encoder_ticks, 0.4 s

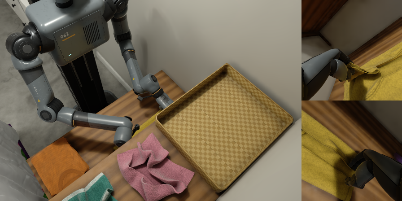R joints 27 16 -40 81 23 -83 42, 542 -84 820, -45 0 -89, 89 0 -45, 36, tips 17 20 124, 26 73 125, 6 73 125, -15 73 121. L joints -13 11 -24 102 -37 -36 51, 535 191 859, 40 4 -92, -91 -10 -40, 0, tips 16 -47 120, 24 -58 125, 6 -57 124, -13 -51 121. Torso joints 750. Base. Camera 875 -259 2010, -37 33 -87, 64 77 2
2355,2235,1594,2972,2309,1102,2530,36,17,20,124,26,73,125,6,73,125,-15,73,121,1897,2176,1780,3208,1623,1638,2630,0,16,-47,120,24,-58,125,6,-57,124,-13,-51,121,750,0,0,2048

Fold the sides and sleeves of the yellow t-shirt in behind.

2353,2236,1594,2974,2309,1100,2530,36,17,20,124,25,72,125,6,72,125,-14,73,121,1893,2186,1775,3204,1606,1646,2657,0,22,-75,104,22,-36,114,6,-46,119,-13,-51,121,750,0,0,2048
